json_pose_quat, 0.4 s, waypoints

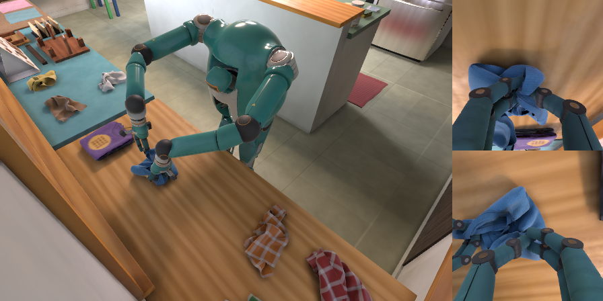R 549 -50 890, 10 1 -99, -16 -99 -3, 0, tips 0 -5 142, 12 7 144, -12 5 144. L 572 77 832, 11 -33 -94, 99 4 10, 1, tips 0 8 142, 12 -11 145, -12 -10 145. Base. Camera 827 775 1761, -46 -49 -74, -73 68 0
{"right": {"position": [0.549, -0.050, 0.890], "rotation": [0.010, -0.995, 0.082, -0.052], "gripper": 0.000, "thumb": [0.000, -0.005, 0.142], "index": [0.012, 0.007, 0.144], "middle": [-0.012, 0.005, 0.144]}, "left": {"position": [0.572, 0.077, 0.832], "rotation": [0.157, 0.687, 0.705, -0.083], "gripper": 0.001, "thumb": [0.000, 0.008, 0.142], "index": [0.012, -0.011, 0.145], "middle": [-0.012, -0.010, 0.145]}, "base": [0.000, 0.000, 0.000]}

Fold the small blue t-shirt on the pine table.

{"right": {"position": [0.572, -0.058, 0.877], "rotation": [0.015, -0.990, 0.119, -0.074], "thumb": [0.000, 0.016, 0.129], "index": [0.012, -0.009, 0.136], "middle": [-0.012, -0.011, 0.135]}, "left": {"position": [0.572, 0.077, 0.833], "rotation": [0.150, 0.689, 0.708, -0.050], "gripper": 0.000, "thumb": [0.000, -0.013, 0.130], "index": [0.012, 0.007, 0.137], "middle": [-0.012, 0.008, 0.136]}}
